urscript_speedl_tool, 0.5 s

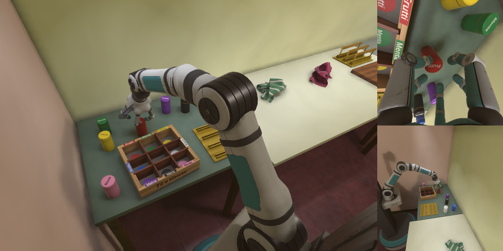R -220 654 711, -24 93 29, -3 -31 95, 60, tips 0 -38 147, 36 -12 147, 22 31 146, -23 31 147, -36 -12 146. Base. Camera 786, 1 71 70, 100 -1 0

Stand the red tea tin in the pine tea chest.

speedl(in_tool([-0.010, -0.003, 0.006, 0.00, 0.00, 0.01]), a=5)
rq_move(158)
set_thumb([0.000, 0.000, 0.000])
set_index([0.000, 0.000, 0.000])
set_middle([0.000, 0.000, 0.000])
set_ring([0.000, 0.000, 0.000])
set_little([0.000, 0.000, 0.000])
set_base([0.000, 0.000, 0.000])
